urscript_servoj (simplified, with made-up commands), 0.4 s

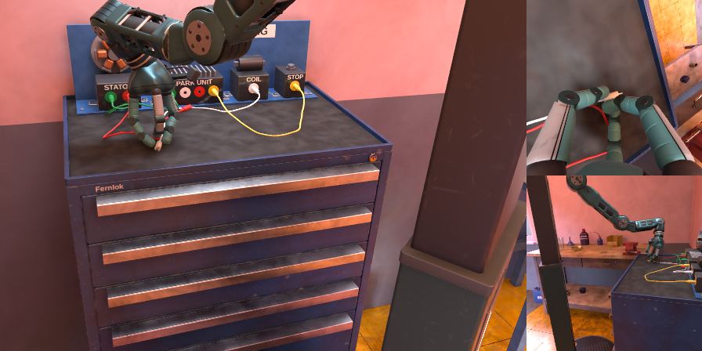R joints 3 39 53 -32 -108 -103, 507 -50 983, -33 18 -93, 6 98 17, 14, tips 0 -18 152, -9 -5 134, -15 9 153. Torso joints 839. Base. Camera -199 643 1418, 48 -74 -47, -83 -56 5
servoj([0.0457, 0.6884, 0.9281, -0.5565, -1.8812, -1.8040])
rq_move(231)
set_thumb([0.000, -0.018, 0.152])
set_index([-0.009, -0.005, 0.134])
set_middle([-0.015, 0.009, 0.153])
set_torso([0.839])
set_base([0.000, 0.000, 0.0000])

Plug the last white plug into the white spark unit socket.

servoj([0.0457, 0.6981, 0.8816, -0.5508, -1.8497, -1.7853])
set_index([-0.010, -0.005, 0.134])
set_middle([-0.016, 0.009, 0.153])
set_base([0.000, 0.000, -0.0003])
